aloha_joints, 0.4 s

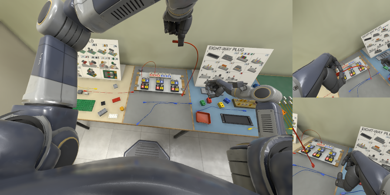R joints 92 49 -78 100 77 -68 6, 455 -315 225, 0 50 -87, 100 0 0, 12, tips 17 28 107, 18 66 108, 6 43 74, -10 40 66, -21 39 59. L joints 3 108 -64 87 70 -103 82, 455 -81 510, -1 -17 -99, -100 0 1, 0, tips 17 -37 106, 19 -52 108, 7 -45 63, -10 -43 56, -22 -42 51. Torso joints 648. Base. Camera 99 4 730, 49 5 -87, 9 -100 0
[0.054, 1.877, -1.119, 1.513, 1.216, -1.804, 1.424, 0.00, 0.017, -0.037, 0.106, 0.019, -0.052, 0.108, 0.007, -0.045, 0.063, -0.010, -0.043, 0.056, -0.022, -0.042, 0.051, 1.609, 0.847, -1.359, 1.742, 1.342, -1.181, 0.098, 0.13, 0.017, 0.028, 0.107, 0.018, 0.066, 0.108, 0.006, 0.043, 0.074, -0.010, 0.040, 0.066, -0.021, 0.039, 0.059, 0.648, 0.000, 0.000, 0.000]

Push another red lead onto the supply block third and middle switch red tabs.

[0.055, 1.877, -1.119, 1.513, 1.216, -1.803, 1.424, 0.00, 0.018, -0.042, 0.104, 0.020, -0.047, 0.105, 0.007, -0.045, 0.063, -0.010, -0.043, 0.056, -0.021, -0.042, 0.051, 1.588, 0.840, -1.367, 1.735, 1.342, -1.181, 0.085, 0.13, 0.017, 0.027, 0.107, 0.018, 0.066, 0.108, 0.006, 0.043, 0.074, -0.010, 0.040, 0.066, -0.021, 0.039, 0.059, 0.648, 0.000, 0.000, 0.000]
